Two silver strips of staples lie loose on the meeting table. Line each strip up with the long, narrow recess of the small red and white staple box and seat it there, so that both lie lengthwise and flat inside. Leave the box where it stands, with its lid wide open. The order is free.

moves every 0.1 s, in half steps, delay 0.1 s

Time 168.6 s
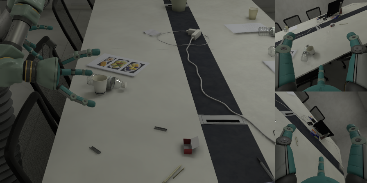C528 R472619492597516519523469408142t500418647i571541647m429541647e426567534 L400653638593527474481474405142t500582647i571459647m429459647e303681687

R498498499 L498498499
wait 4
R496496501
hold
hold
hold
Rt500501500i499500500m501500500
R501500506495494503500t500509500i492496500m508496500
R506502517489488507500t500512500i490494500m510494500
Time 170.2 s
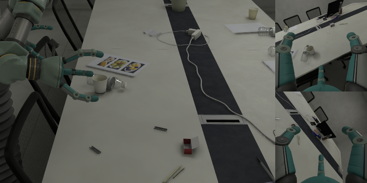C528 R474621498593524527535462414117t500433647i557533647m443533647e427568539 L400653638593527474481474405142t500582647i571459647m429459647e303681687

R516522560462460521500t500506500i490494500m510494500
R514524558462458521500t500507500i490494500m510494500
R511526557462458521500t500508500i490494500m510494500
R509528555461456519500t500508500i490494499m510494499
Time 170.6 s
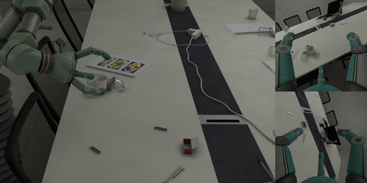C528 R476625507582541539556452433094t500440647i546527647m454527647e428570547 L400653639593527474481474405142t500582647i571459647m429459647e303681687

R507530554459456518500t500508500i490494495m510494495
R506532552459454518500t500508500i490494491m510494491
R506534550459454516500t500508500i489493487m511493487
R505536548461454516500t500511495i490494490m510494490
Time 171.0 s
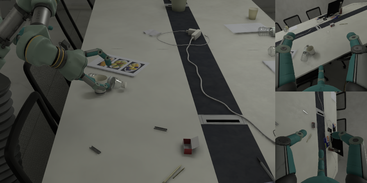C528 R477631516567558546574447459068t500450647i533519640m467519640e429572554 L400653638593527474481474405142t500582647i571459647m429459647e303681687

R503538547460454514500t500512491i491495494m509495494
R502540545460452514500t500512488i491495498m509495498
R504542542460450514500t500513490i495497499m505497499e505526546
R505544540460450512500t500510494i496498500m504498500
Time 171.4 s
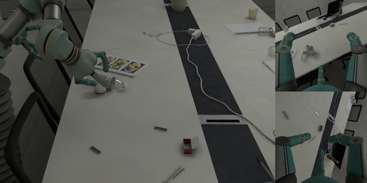C528 R478638523550573547585448491041t500465637i522512633m478512633e430576561 L400653639593527474481474405142t500582647i571459647m429459647e303681687

R507546537459450510500t500507497
R506548535459448510500t500505499
R508548533461446509500t500504500
R510550533461446507500t500495502i497498499m503498499
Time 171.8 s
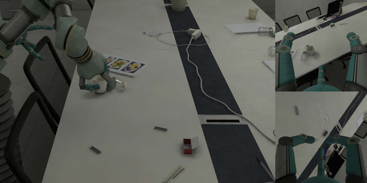C528 R479646529533585541585454525031t500475632i519511633m481511633e431581568 L400653639593527474481474405142t500582647i571459647m429459647e303681687

R511552530461446507500t500502500i499500500m501500500
R515554529460444505500t500503500i501500500m499500500
R519554528462442505500i501501500m499501500
R523556529462442505500
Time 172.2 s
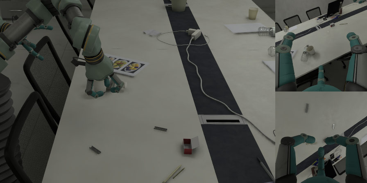C528 R481654533519594530575466557028t500477633i519511632m481511632e433588575 L400653639593527474481474405142t500582647i571459647m429459647e303681687

R525556529462440503500e506556550
R530558530462440503500
R532558529463438501500
R536560531463438501500
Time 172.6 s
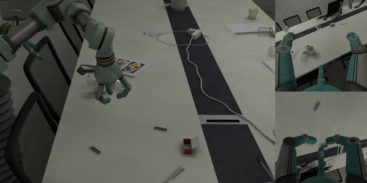C528 R485663538510598515552482583028t500478633i519511632m481511632e434597582 L400653639593527474481474405142t500582647i571459647m429459647e303681687

R540562532465436500500
R543562535465436500500
R548562538467434498500
R549562542467434498500
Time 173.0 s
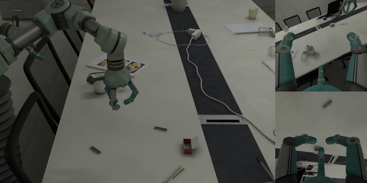C528 R491673542507600498521500598028t500478633i519511632m481511632e434608589 L400653639593527474481474405142t500582647i571459647m429459647e303681687

R552560545468432495500e493570539
R553560549468432495500e492568535
R556560555470430493500
R557558556471430492500
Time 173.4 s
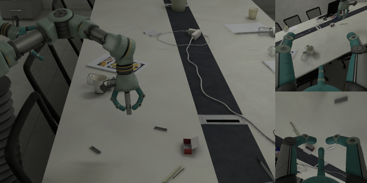C528 R500683549512598485485517597028t500478633i519511632m481511632e433618595 L400653639593527474481474405142t500582647i571459647m429459647e303681687

R556558563473430492500
R553556568473430492500
R552554572475430490500
R549550575477430489500
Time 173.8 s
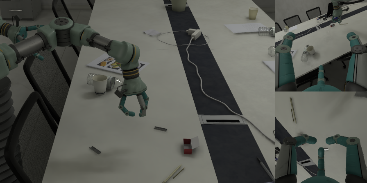C528 R509692558523594477452532582028t500478633i519511632m481511632e430628599 L400653639593527474481474405142t500582647i571459647m429459647e303681687

R543548578478430487500
R540546583480430486500
R533542587482430486500e475536522
R527538586484432485500e476526520
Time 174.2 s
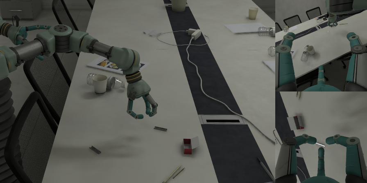C528 R516700571538590477429544555028t500478633i519511632m481511632e427635603 L400653639593527474481474405142t500582647i571459647m429459647e303681687

R519532580486438485500
R512526567489448486500
R508520550491462490500
R505518532496474493500
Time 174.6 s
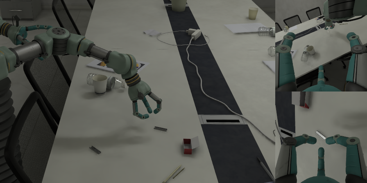C528 R520705583550585485419552526028t500478633i519511632m481511632e423637606 L400653639593527474481474405142t500582647i571459647m429459647e303681687

R504512518
hold
hold
R500498498500500500500
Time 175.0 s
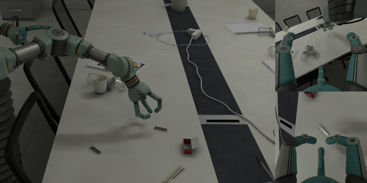C528 R521707587553584488418555518028t500478633i519511632m481511632e423638606 L400653639593527474481474405142t500582647i571459647m429459647e303681687

hold
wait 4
R497496497
R497494497
hold
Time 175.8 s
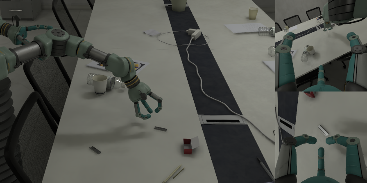C528 R521707586553584488418554518028t500478633i519511632m481511632e423638606 L400653639593527474481474405142t500582647i571459647m429459647e303681687

hold
hold
R503506495500498500500
R508518492
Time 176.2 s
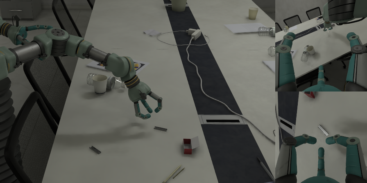C528 R521707586553584488418555518028t500478633i519511632m481511632e423638606 L400653639593527474481474405142t500582647i571459647m429459647e303681687

R522534487500496500500
R531546482500494500500
R533550482500492500500
R527550485500492500500
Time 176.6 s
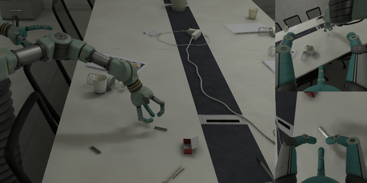C528 R525714585553584489418554516028t500478633i519511632m481511632e427643603 L400653639593527474481474405142t500582647i571459647m429459647e303681687

R518540490
R509530494500496500500
R501516498
hold
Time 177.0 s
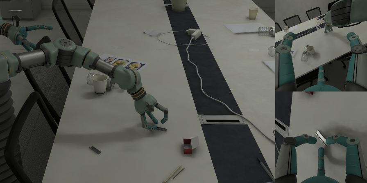C528 R528719584553584491417554514028t500478633i519511632m481511632e430647600 L400653639593527474481474405142t500582647i571459647m429459647e303681687

hold
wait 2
R497500497
R497502497
R497504497501500498500
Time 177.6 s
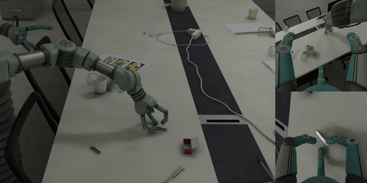C528 R528720583553584491417554514028t500478633i519511632m481511632e430647600 L400653639593527474481474405142t500582647i571459647m429459647e303681687

R497504497
R498506499
R498506499
R498506499
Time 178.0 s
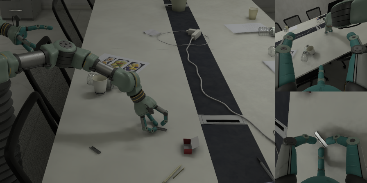C528 R528721583554584491418555514028t500478633i519511632m481511632e430648600 L400653639593527474481474405142t500582647i571459647m429459647e303681687

R498496499
Rm499500501
R500496498i501501501
Rm499501501
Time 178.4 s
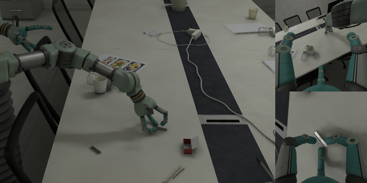C528 R528721583554584491418555514028t500478633i519511632m481511633e430648600 L400653639593527474481474405142t500582647i571459647m429459647e303681687

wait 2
R498500499t500504500i497498501m504498501
R498502499t500505500i491495500m504498500
Rt500505500i496498500m505498500
Rt500504500i495498500m505497500
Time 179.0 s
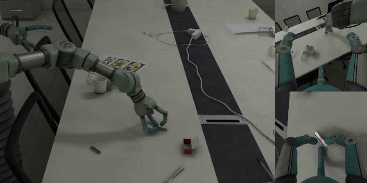C528 R528721584554584491418555514018t500482633i514508633m484509633e430648600 L400653639593527474481474405142t500582647i571459647m429459647e303681687

Rt500504500i497499500m505498500
Rt500504500m504498500
R499494496t500500499i498499498m502499498
R499488496t500499498i497499497m503499497
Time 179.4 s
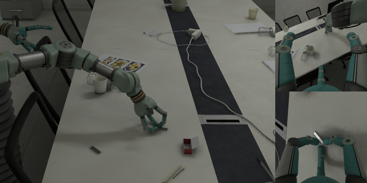C528 R527722584554584491418555514013t500486633i513506633m487507633e430648600 L400653639593527474481474405142t500582647i571459647m429459647e303681687

R499480496
R498470499t500500499
R494456499
R492446500
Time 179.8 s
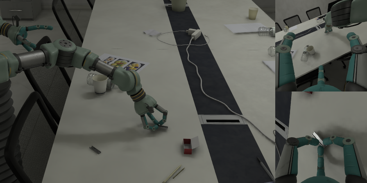C528 R528718583554584491418555514013t500485631i513506632m487506632e430646600 L400653639593527474481474405142t500582647i571459647m429459647e303681687

R490438500
R490440500
R494456499
hold
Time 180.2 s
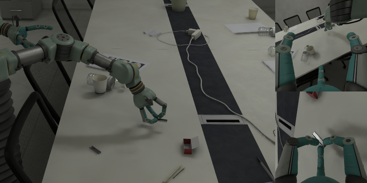C528 R526710584554583491418555514013t500485631i513506632m487506632e428640602 L400653639593527474481474405142t500582647i571459647m429459647e303681687

R498488499
hold
hold
hold
hold
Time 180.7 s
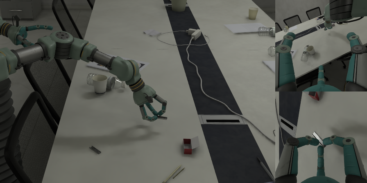C528 R526709584554584491418555514013t500485631i513506632m487506632e428639602 L400653639593527474481474405142t500582647i571459647m429459647e303681687

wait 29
R502488491505506497500
R507478486513514495500
R512468474526526490500
R520462464538538485500
R528460452548546485500e527472475
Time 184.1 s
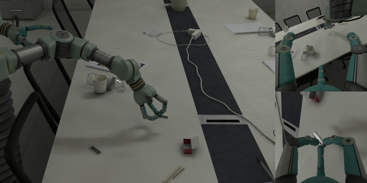C528 R528706582556582493421556525013t500485631i513506632m487506632e429637601 L400653639593527474481474405142t500582647i571459647m429459647e303681687

R534460445554552485500e533472467
R541464439557556489500e547470454
R545470432558558494500
R549474429557560499500
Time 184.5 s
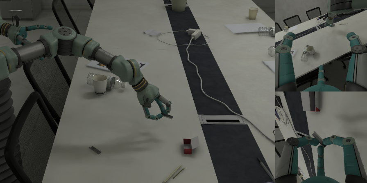C528 R533700574561579500437550559013t500485631i513506632m487506632e435632596 L400653639593527474481474405142t500582647i571459647m429459647e303681687

R550478426558560503500
R550486426555560507500
R551492428554560512500
R547500431551560517500
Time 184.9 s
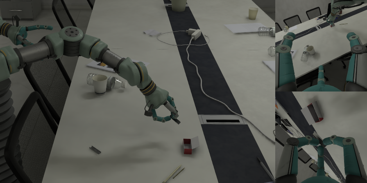C528 R542698563560580504460526588013t500485631i513506632m487506632e444630584 L400653639593527474481474405142t500582647i571459647m429459647e303681687

R544506436550562521500
R538512444547560526500
R534516451541560527500
R525520459534554529500
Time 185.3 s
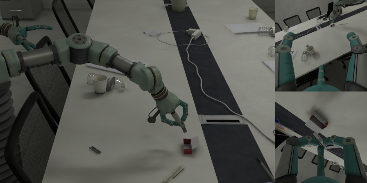C528 R549699554553585508489498599013t500485631i513506632m487506632e453634569 L400653638593527474481474405142t500582647i571459647m429459647e303681687

R517520469527546527500
R511520479519534520500
R505516486513522513500
R500510492
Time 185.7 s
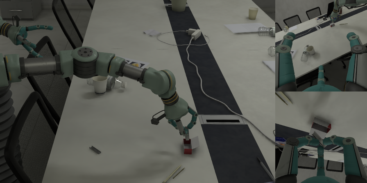C528 R552703549543590508514484598013t500485631i513506632m487506632e458640555 L401653638593527474481474405142t500582647i571459647m429459647e303681687

R497504495503506503500
hold
hold
hold
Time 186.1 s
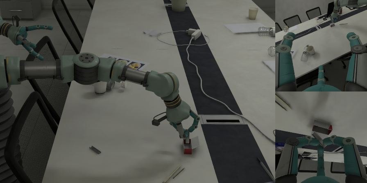C528 R552704548541591509518483597013t500485631i513506632m487506632e459642553 L400653638593527474481474405142t500582647i571459647m429459647e303681687

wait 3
R494494501
R492494502
hold
hold
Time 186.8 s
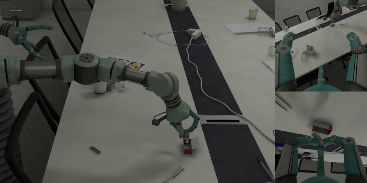C528 R552704549541591509518483597013t500485631i513506632m487506632e459641553 L400653638593527474481474405142t500582647i571459647m429459647e303681687

hold
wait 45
R496506501502500501500
R497518503
R495528503
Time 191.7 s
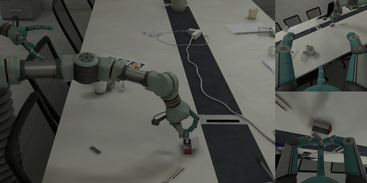C528 R552705549540591509518482597013t500485631i513506632m487506632e459642552 L400653639593527474481474405142t500582647i571459647m429459647e303681687

R494532501502500501500
R494530501
R494526499
R492522500
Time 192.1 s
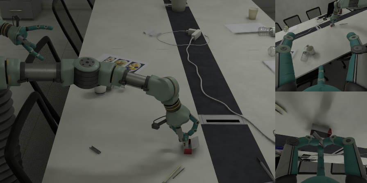C528 R552710549540591510519481596013t500485631i513506632m487506632e459646550 L400653638593527474481474405142t500582647i571459647m429459647e303681687

R492518500
R494514499
R494510499
hold
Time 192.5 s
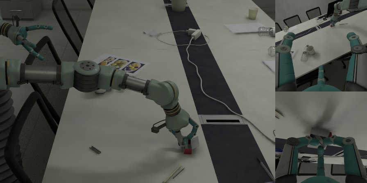C528 R552714549539591510519481596013t500485631i513506632m487506632e459648549 L400653638593527474481474405142t500582647i571459647m429459647e303681687

R494500499
hold
hold
hold
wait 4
